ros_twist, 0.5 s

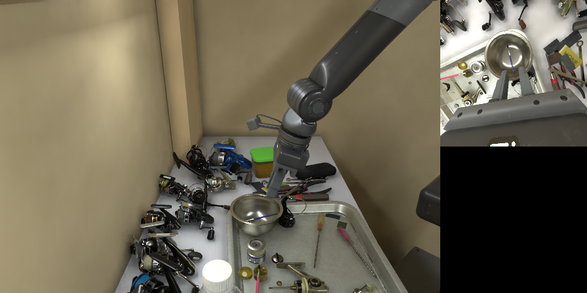R 333 536 866, 23 21 -95, 67 -74 0, 24. Camera -125 1036 1295, 71 -56 -43, -63 -78 -5

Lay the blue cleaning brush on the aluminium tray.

twist: {linear: {x: 0.015, y: 0.035, z: -0.111}, angular: {x: 0.00, y: 0.00, z: 0.02}}
gripper: {position: 0.024}
